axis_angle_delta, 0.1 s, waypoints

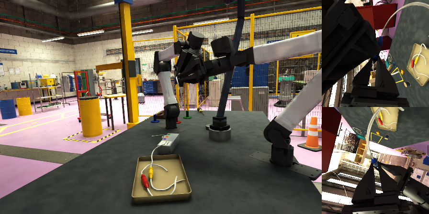R 224 -27 1137, 78 47 -42, -63 61 -48, 13. L 241 -1 1139, 86 -48 -17, 1 36 -93, 13. Camera 717 576 1159, -55 -82 -16, -82 57 -6

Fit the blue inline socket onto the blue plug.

right position: 0.0 0.1 0.1; rotation: -0.78 0.16 -0.61 0.8; gripper: 0.8
left position: 0.1 -0.1 0.0; rotation: -0.25 0.06 0.97 0.5; gripper: 0.8
